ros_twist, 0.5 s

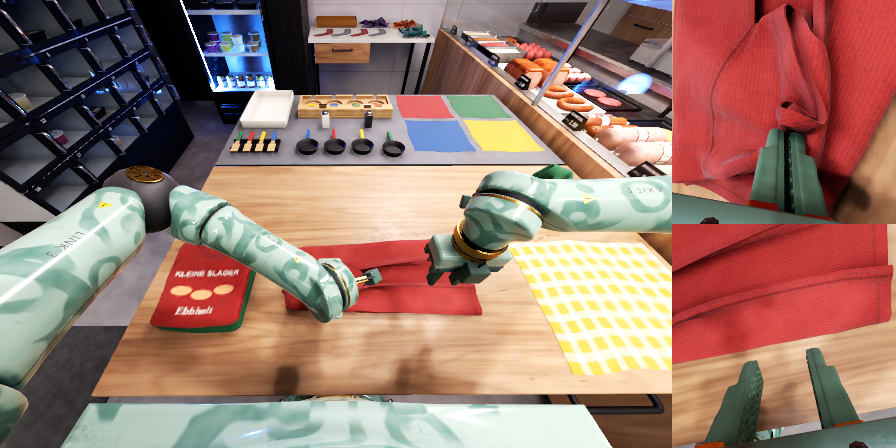R 338 -211 938, 0 0 -100, 1 -100 0, 35. L 364 14 835, 41 0 -91, -91 -2 -41, 3. Base. Head 0 52. Camera 148 0 1351, 62 0 -78, 0 -100 0

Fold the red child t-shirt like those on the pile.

right_twist: {linear: {x: 0.000, y: 0.000, z: 0.000}, angular: {x: 0.00, y: 0.00, z: 0.00}}
right_gripper: {position: 0.035}
left_twist: {linear: {x: -0.002, y: -0.001, z: 0.001}, angular: {x: 0.00, y: 0.00, z: 0.00}}
left_gripper: {position: 0.036}
cmd_vel: {linear: {x: 0.000, y: 0.000}, angular: {z: 0.000}}
head: {pan: 0.00, tilt: 0.00}
